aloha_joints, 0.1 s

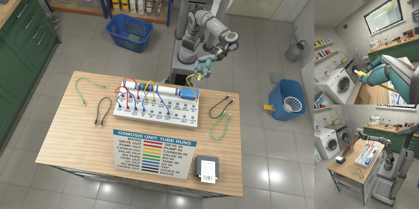R joints 25 11 57 72 -80 78 151, 563 20 507, 94 -8 -34, -9 -100 1, 2, tips 17 31 105, 13 52 106, 6 38 53. Torso joints 565. Base. Camera 1069 -107 1191, -45 -5 -89, -14 99 2
[0.430, 0.184, 0.991, 1.253, -1.397, 1.357, 2.635, 0.02, 0.017, 0.031, 0.105, 0.013, 0.052, 0.106, 0.006, 0.038, 0.053, 0.565, 0.000, 0.000, 0.000]

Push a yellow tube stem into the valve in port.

[0.481, 0.118, 0.969, 1.442, -1.366, 1.272, 2.771, 0.00, 0.017, 0.041, 0.101, 0.015, 0.041, 0.102, 0.006, 0.038, 0.053, 0.565, 0.000, 0.000, 0.000]
